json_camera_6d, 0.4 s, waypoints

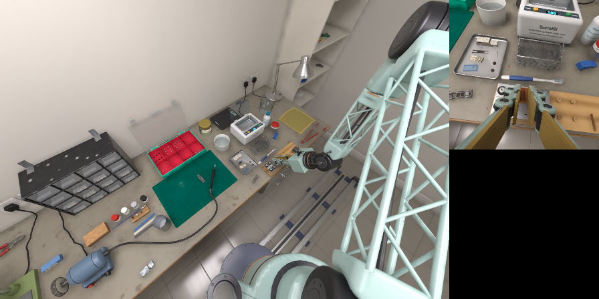R 331 64 1055, -39 4 92, 78 -52 35, 13. Base. Camera 1758, 0 -56 -83
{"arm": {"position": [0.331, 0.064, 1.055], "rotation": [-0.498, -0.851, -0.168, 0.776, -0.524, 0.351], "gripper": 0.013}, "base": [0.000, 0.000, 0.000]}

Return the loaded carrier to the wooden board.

{"arm": {"position": [0.331, 0.066, 1.058], "rotation": [-0.497, -0.851, -0.168, 0.777, -0.523, 0.350], "gripper": 0.000}, "base": [0.000, 0.000, 0.000]}
